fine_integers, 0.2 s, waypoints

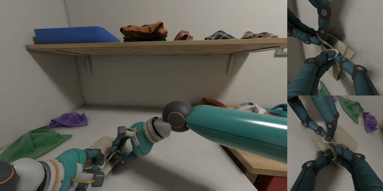R 442 104 815, 16 72 -68, 84 26 48, 0, tips 0 -8 146, 12 5 148, -12 5 147. L 405 159 801, 70 -5 -71, -71 6 -70, 0, tips 0 8 148, 12 -7 148, -12 -6 149. Base. Head 3 17. Camera 201 5 1084, 95 5 -30, 5 -100 0
44198,10371,81516,-13743,-22855,-11131,0,0,-824,14639,1152,547,14807,-1151,458,14691,40455,15933,80070,-16944,18455,-7531,0,0,810,14753,1151,-706,14832,-1152,-559,14899,0,0,0,516,3003

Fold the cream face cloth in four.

44197,10367,81521,-13742,-22854,-11128,0,0,1041,13646,1151,-1140,14002,-1151,-918,14009,40452,15955,80047,-16944,18456,-7530,0,0,-1474,13606,1152,847,14051,-1151,1146,13960,1,-1,0,539,3012
